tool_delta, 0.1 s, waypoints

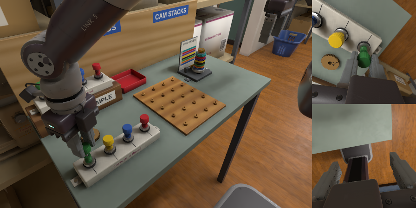R 422 243 717, 0 100 0, 74 0 67, 94. L -164 353 289, 1 100 0, -44 0 -90, 25. Base. Camera 454, 0 62 78, 100 -1 0

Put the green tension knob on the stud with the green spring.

R500501500500500500500 L500499506500500500493 B500500500
